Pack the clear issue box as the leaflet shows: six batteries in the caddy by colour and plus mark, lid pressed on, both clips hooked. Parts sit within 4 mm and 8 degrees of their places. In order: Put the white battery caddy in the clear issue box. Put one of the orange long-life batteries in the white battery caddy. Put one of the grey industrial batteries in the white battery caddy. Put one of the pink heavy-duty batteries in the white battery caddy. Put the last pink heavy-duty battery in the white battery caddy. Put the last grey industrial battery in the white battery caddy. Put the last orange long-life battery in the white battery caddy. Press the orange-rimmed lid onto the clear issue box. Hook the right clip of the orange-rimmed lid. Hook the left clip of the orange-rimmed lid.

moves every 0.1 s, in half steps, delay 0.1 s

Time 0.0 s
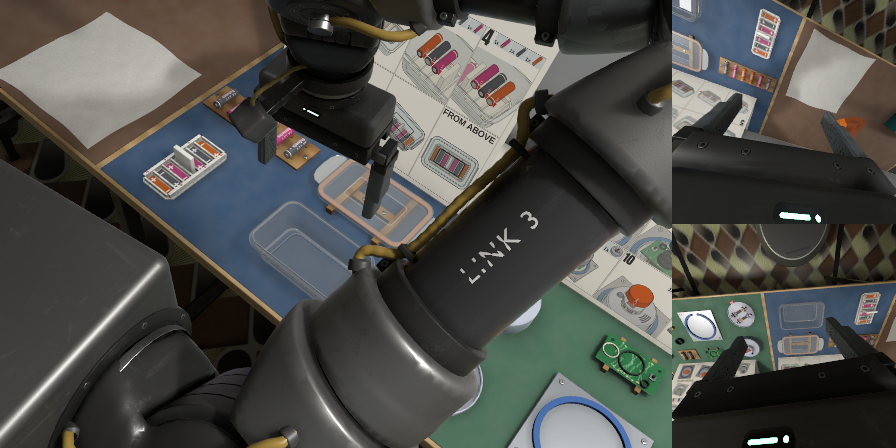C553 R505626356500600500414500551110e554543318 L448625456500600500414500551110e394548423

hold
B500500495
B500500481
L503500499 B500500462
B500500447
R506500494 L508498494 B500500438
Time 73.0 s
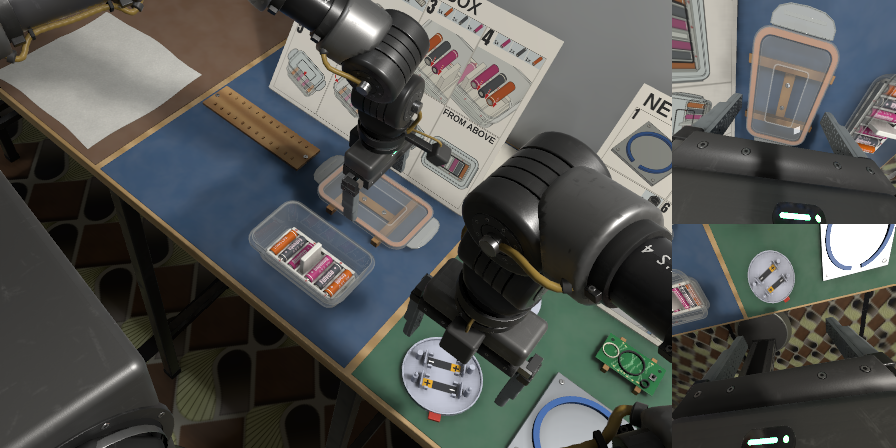C553 R545664327500600500577500436110e571572277 L530696412506600507437509423110e473597415

hold
hold
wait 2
L503510497
L505520498500502500500
L507528498
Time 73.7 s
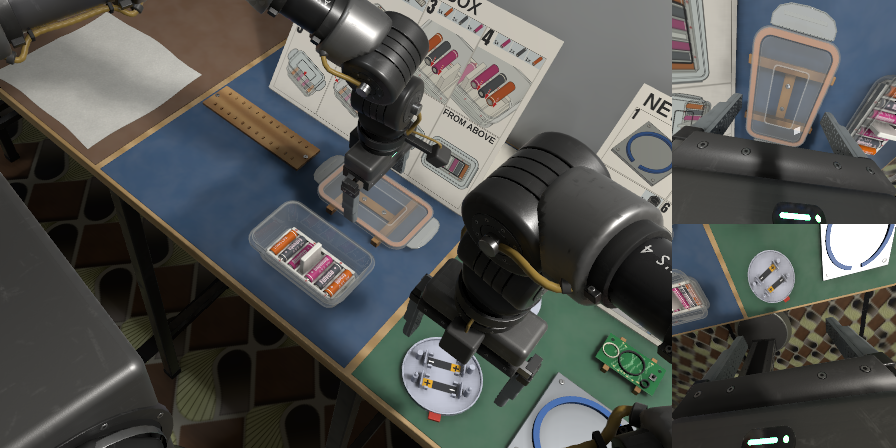C553 R545664327500600500577500436110e571572277 L531698412506600507437509423110e473598415

L505524504
L502518505499500502500
L502510505497500503500
L503504503494500506500
L502506501491500507500
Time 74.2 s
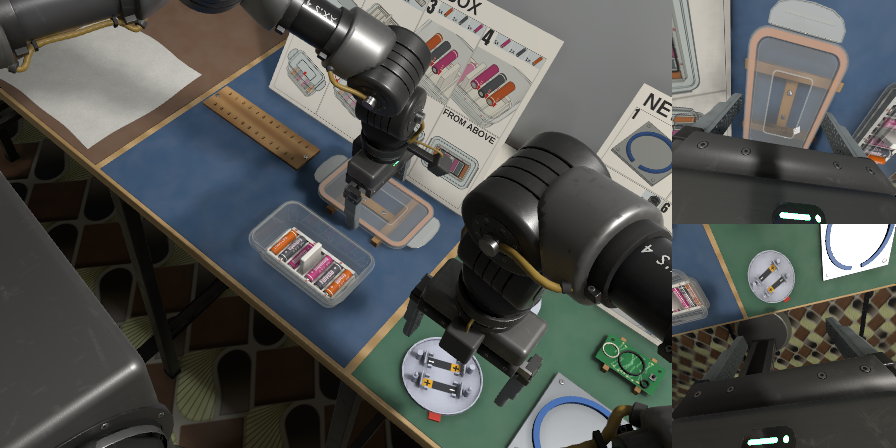C553 R545664327500600500577500436110e571572277 L532702413504600505436506423110e475602412

L502506501491500507500e507522487
L499504502494500506500
hold
L500500500
L501500498
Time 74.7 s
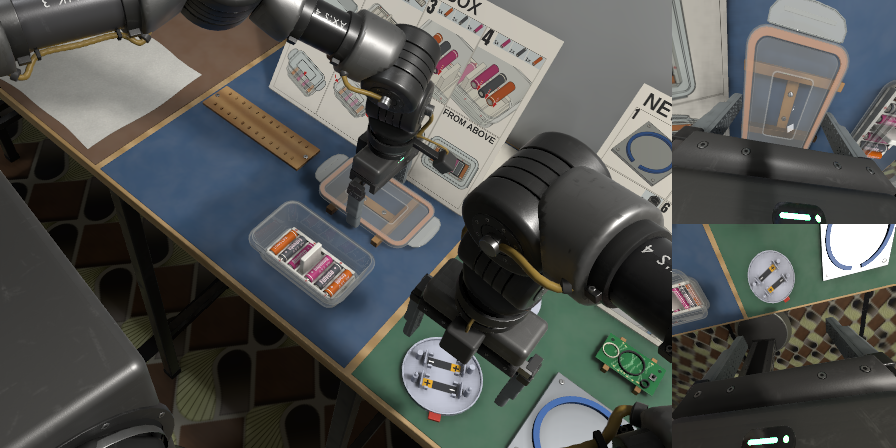C553 R545664327500600500577500436110e571572277 L532703413500600500436500423110e476605410

hold
hold
L500500500500500500460
L500500500500500500460
L500500500500500500460
L500500500500500500490
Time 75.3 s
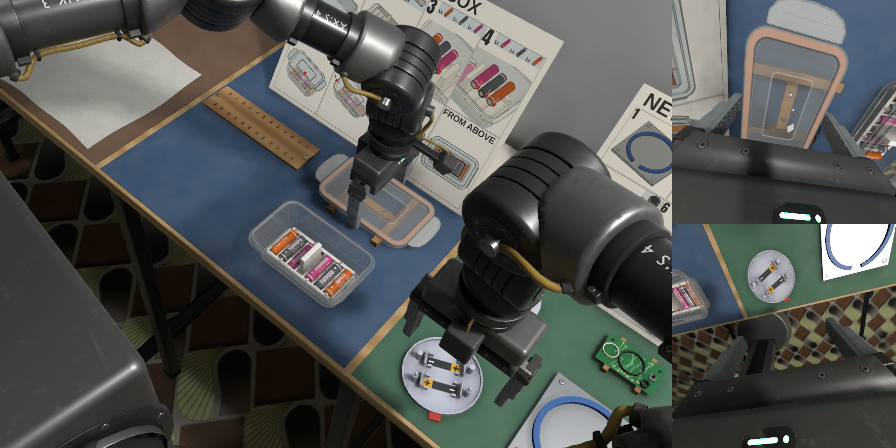C553 R545664327500600500577500436110e571572277 L532703413500600500436500423107e477605410

L499492502500500500490
L499480502500500500490
L498456499
L496430494
L485422482
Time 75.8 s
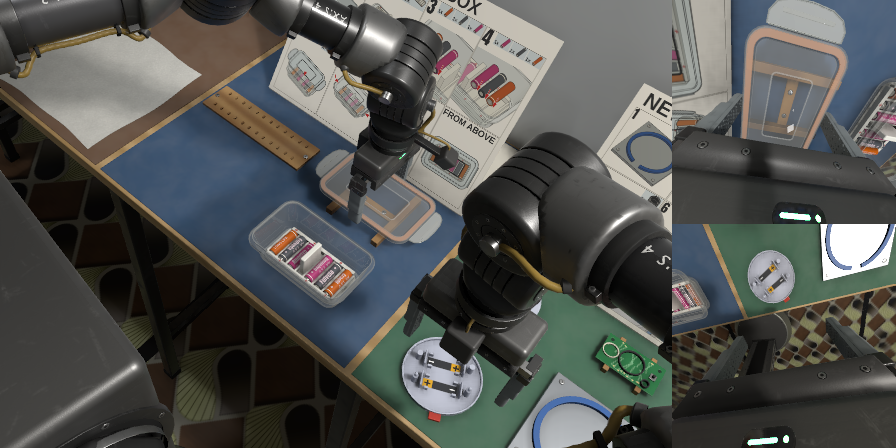C553 R546664327500600500577500436110e571572277 L532697413500600500436500423107e475599412

L468436463
L445462440
L429484420500498500500
L418496407
L419498406
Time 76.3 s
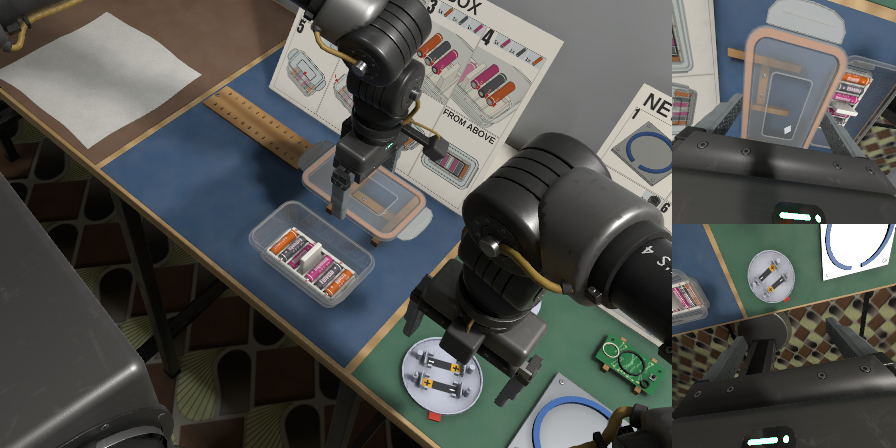C553 R545664327500600500577500436110e571572277 L521686400500600501437501423107e468590419

L427502417
L444508436
L462514457
L481516476
L491514490
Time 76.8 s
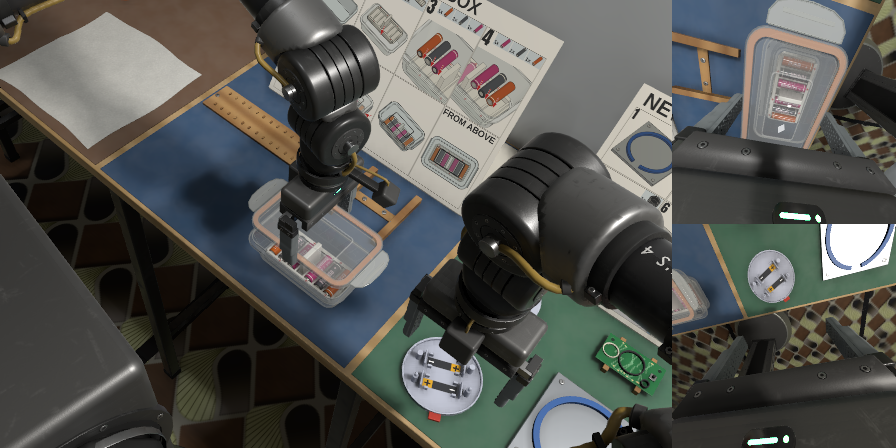C553 R545664327500600500577500436110e571572277 L507688383500600501437501423107e468592420

L497508497
hold
hold
hold
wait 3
L500508500
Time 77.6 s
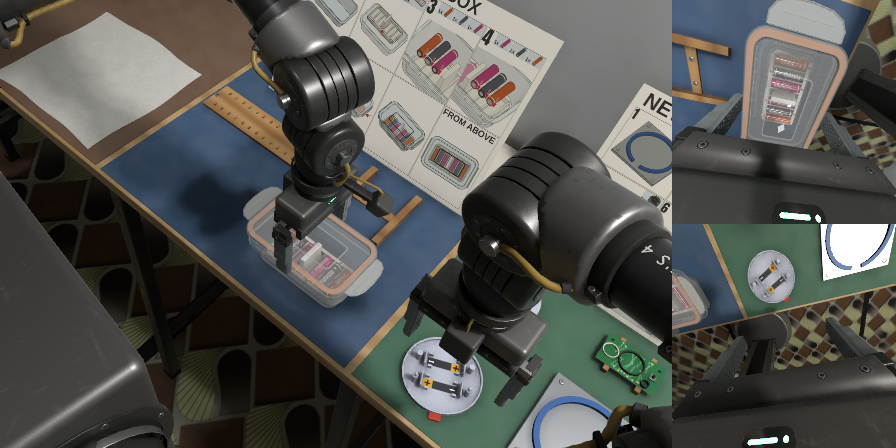C553 R545664327500600500577500436110e571572277 L506689382500600500437500423107e468592420

L503518499
L503522499
L500520500
L498516499
L498512499
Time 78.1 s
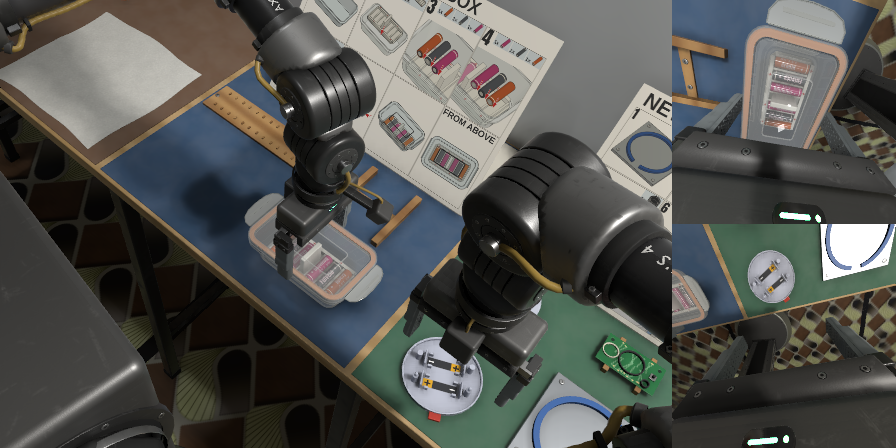C553 R546664327500600500577500436110e571572277 L507694382500600500437500423107e469596420

L500508500
L500512500
hold
hold
L500506500
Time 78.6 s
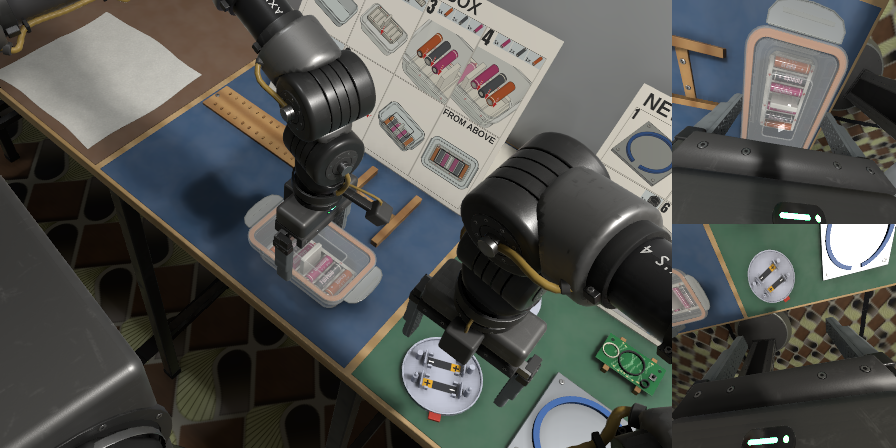C553 R545664327500600500577500436110e571572277 L507694382500600500437500423107e469596420

L500504500
L500502500
L500500500
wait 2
L500500500500498500510
hold
L500496500
L500488500
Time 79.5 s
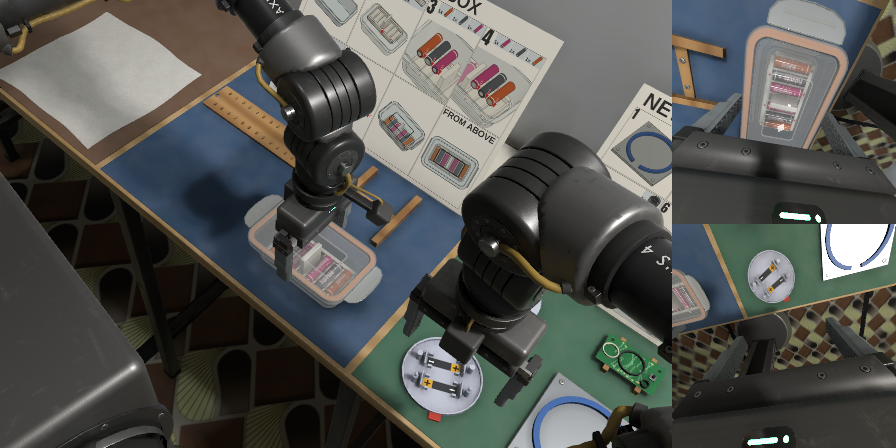C553 R545664327500600500577500436110e571572277 L507694382500600500437500422110e469596420

L500480500
L498474499
L498474499
L500480500
L502488501
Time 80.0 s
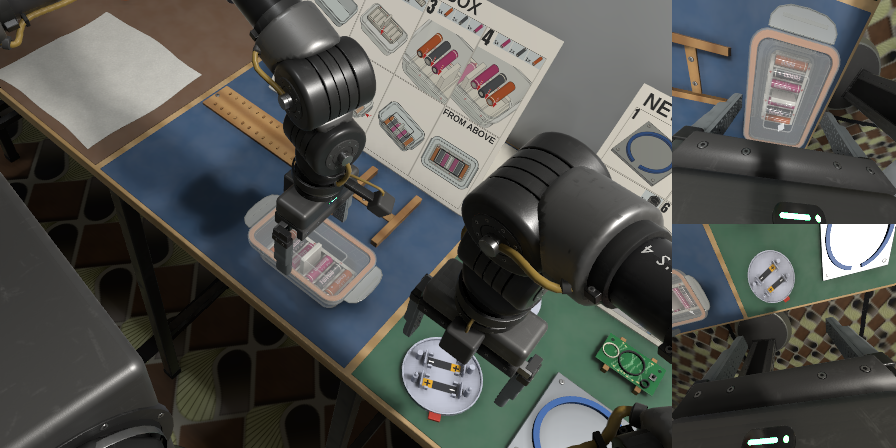C553 R545664327500600500577500436110e571572277 L507688382500600500437500422110e468592420

L500496500
hold
hold
R493506513500500500460 L491500507500500500460
R487512530500500500460 L479502516500502500460
R475526559500500500460 L461502533500502500460
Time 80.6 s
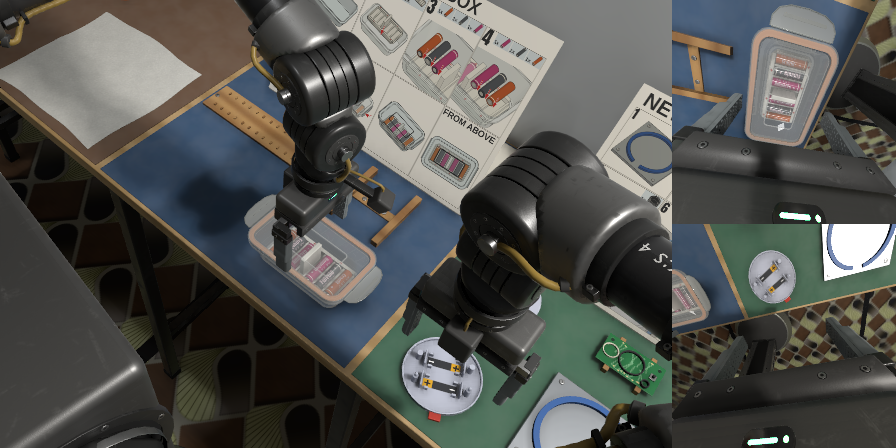C553 R544665329500600500577500436096e571573280 L505688383500600500437500422100e467592422

R463536587500500500460 L445504546500500500460
R454546607500500500460 L433502559500500500460
R451550614500498500460e463534623 L429504562498500499460
R449554614501498498460e452538625 L439502553500500500460
R453556604501500498460e450546612 L455502537500500500460
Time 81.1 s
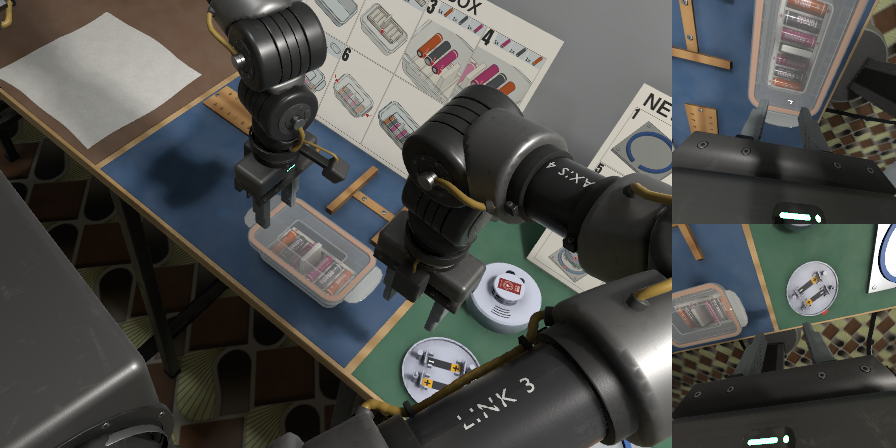C553 R534676354500600499577499437037e563581307 L490689396500600500437500422028e453592435

R462560578502500501463e460548583 L471500522500500500472
R477560547 L485500512
R488546521 L494500504
R495530507
R497514501
